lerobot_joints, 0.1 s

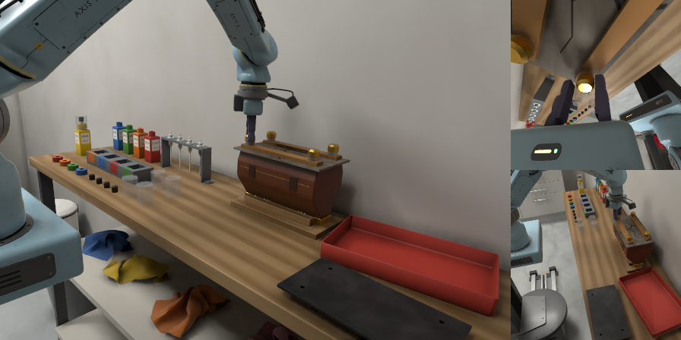R joints 38 43 44 96 -53 66 -138, 587 -94 187, 0 0 -100, -67 -74 0, 33. Torso joints 541. Base. Camera -26 -654 350, 72 63 -28, 67 -74 5
{"j1.pos": 38.4, "j2.pos": 42.6, "j3.pos": 44.2, "j4.pos": 95.6, "j5.pos": -52.8, "j6.pos": 66.3, "j7.pos": -137.5, "grip.pos": 46, "t1.pos": 540.9, "forward.pos": 0.0, "left.pos": 0.0, "turn_left.pos": 0.0}

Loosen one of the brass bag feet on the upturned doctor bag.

{"j1.pos": 35.4, "j2.pos": 40.2, "j3.pos": 39.1, "j4.pos": 96.7, "j5.pos": -47.4, "j6.pos": 63.6, "j7.pos": -114.0, "grip.pos": 46, "t1.pos": 540.2, "forward.pos": 0.0, "left.pos": 0.0, "turn_left.pos": 0.0}
